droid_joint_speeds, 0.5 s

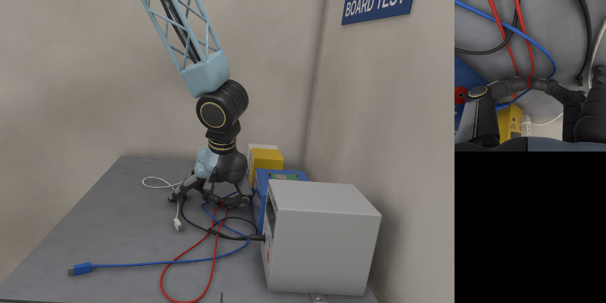R joints 10 69 -6 81 -126 -30 -7, 853 -102 8, 24 27 -93, -63 78 7, 3, tips 0 -16 158, 30 117 163, 0 11 160, -30 108 169. Torso joints 684. Camera 413 -744 378, 55 79 -29, 83 -55 7

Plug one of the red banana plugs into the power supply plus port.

[0.04, -0.01, -0.02, 0.01, 0.00, -0.07, 0.02, 1.00, 0.000, 0.000, 0.000, 0.000, -0.006, 0.004, 0.000, 0.000, 0.000, 0.000, -0.007, 0.004, 0.000]
